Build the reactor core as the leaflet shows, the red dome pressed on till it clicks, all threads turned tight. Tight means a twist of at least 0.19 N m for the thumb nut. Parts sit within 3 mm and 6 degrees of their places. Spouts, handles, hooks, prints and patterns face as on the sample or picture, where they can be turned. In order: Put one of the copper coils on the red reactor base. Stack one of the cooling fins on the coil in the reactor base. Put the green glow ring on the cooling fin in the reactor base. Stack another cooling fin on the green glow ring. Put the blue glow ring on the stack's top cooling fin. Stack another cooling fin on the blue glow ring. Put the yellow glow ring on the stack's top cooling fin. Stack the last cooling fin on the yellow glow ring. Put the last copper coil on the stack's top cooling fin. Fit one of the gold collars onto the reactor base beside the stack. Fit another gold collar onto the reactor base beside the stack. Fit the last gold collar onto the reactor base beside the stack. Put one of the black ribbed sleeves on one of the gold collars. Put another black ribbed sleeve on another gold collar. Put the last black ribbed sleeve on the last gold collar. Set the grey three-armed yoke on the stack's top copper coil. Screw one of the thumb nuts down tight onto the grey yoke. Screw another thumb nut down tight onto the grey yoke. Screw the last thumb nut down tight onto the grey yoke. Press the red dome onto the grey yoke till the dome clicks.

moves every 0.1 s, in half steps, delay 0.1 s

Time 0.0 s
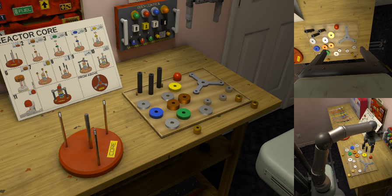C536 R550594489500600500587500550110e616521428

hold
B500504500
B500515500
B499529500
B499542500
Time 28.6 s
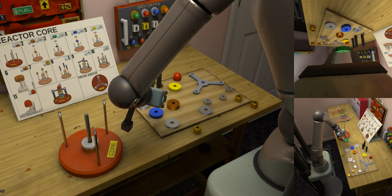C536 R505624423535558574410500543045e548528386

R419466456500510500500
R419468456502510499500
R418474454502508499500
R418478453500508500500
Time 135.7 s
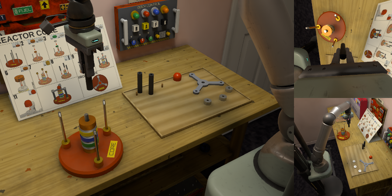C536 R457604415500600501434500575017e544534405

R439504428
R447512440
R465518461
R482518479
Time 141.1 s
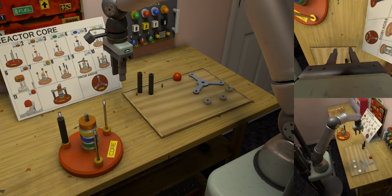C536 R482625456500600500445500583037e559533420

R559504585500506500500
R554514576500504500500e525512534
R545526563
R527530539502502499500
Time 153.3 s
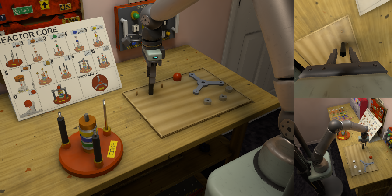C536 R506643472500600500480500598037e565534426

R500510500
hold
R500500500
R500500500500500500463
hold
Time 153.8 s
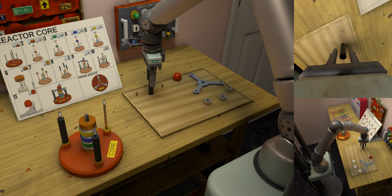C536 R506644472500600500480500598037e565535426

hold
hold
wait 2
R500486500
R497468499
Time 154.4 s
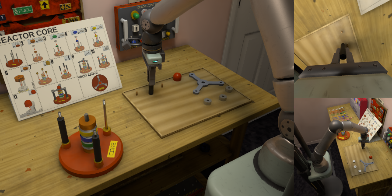C536 R506644472500600500480500598017e565534426

R491446486
R481430469
R468432445
R458444428
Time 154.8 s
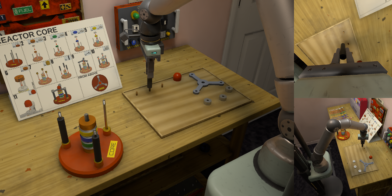C536 R503631468500600500480500598017e567529418

R451452420
R449456416
R449460416
R447460415
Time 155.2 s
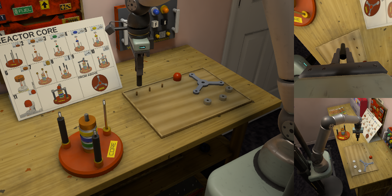C536 R493620449500600500480500598017e566526409

R449462416
R449462416
R449462416
R450464418
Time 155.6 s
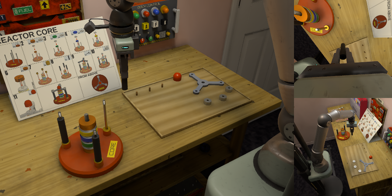C536 R482612430500600500480500598017e563524403

R452470424
R457480432
R472496455
R485506476
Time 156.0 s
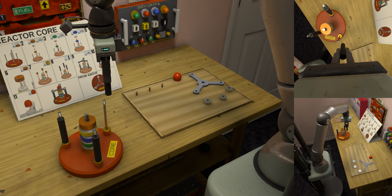C536 R472606414500600500480500598017e558525400

R494506489
hold
hold
hold
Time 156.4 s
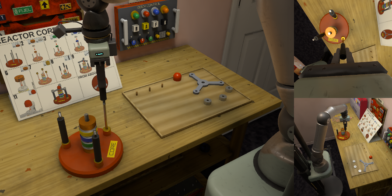C536 R471607412500600500480500598017e558525399

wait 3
R501502502
R501504502
R500506500
R500508500
R500510500
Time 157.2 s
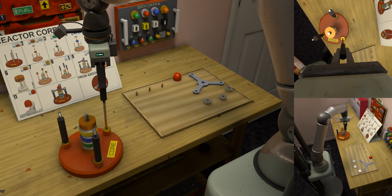C536 R471608412500600500480500598017e557526400

R500512500
R500512500
R500512500
R500510500
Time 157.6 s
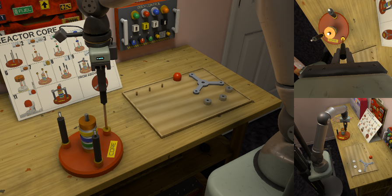C536 R471611412500600500480500598017e557526400

R500510500
R500510500
hold
hold
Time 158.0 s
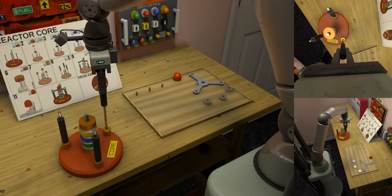C536 R471613412500600500480500598017e556526400

hold
R500512500
R500530500
R500554500
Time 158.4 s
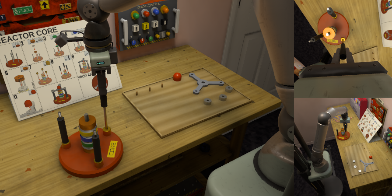C536 R471615412500600500480500598017e555527401

R500572500
R500576500
R500566500
R500546500
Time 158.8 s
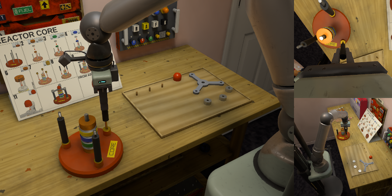C536 R471630412500600500480500598017e550530404

R500528500
hold
R500502500500500500514
hold
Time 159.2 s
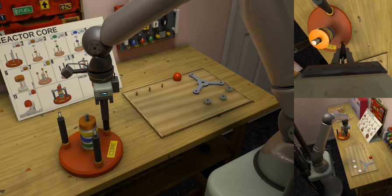C536 R471635412500600500480500598017e549531405

hold
hold
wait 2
R500484500
R500466500500502500500
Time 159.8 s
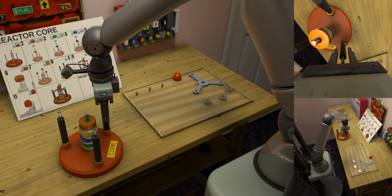C536 R471635412500600500480500598031e549531404

R500438500500504500500
R503418503500508500500
R519416519500516500500
R539432539500522500500
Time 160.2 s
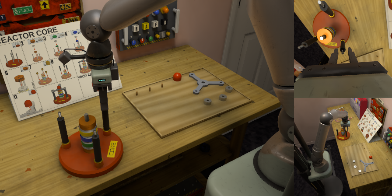C536 R472620413500600500485500599031e556526401

R557470559500528500500
R569504569500532500500
R573522574500532500500
R575526575499532498500
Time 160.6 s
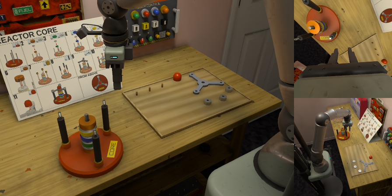C536 R485616427500600500507500600031e565523400

R573526574499532498500
R573526574500532500500
R573526574500532500500
R573526574502532499500
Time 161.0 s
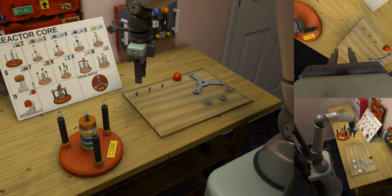C536 R501621443500600500532500595031e570522402

R573526574502532499500
R572526572500532500500
R573526574500532500500
R573526574500532500500
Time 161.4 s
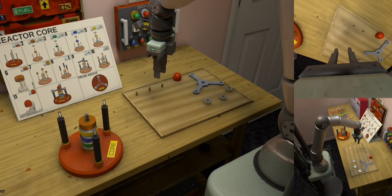C536 R517627460500600500554500584031e573523407

R573526574500532500500
R573528574500532500500
R573528574502532499500
R573526574502532499500
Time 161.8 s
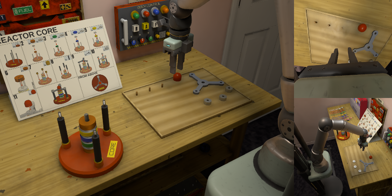C536 R533633477500600499573501568031e575525415

R572530572500530500500
R569534571500524500500
R559540560500516500500
R546546547502508499500
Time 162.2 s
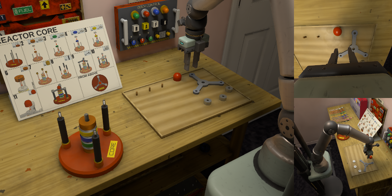C536 R548640493500600500586501552031e577531426

R528540531
R513528512
R503514503500500500500
hold
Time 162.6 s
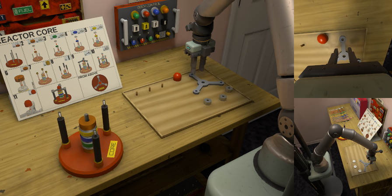C536 R553648499500600500587500550031e577534431

hold
hold
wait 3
R500508500
R500518500
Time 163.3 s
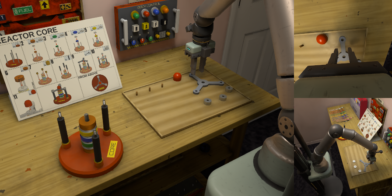C536 R553649499500600500587500550031e577535431

R502528499
R502530499
R500524500
R500516500
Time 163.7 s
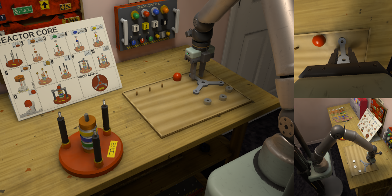C536 R553655499500600500587500550031e576537434

R499508498
hold
hold
R501500502500500500469
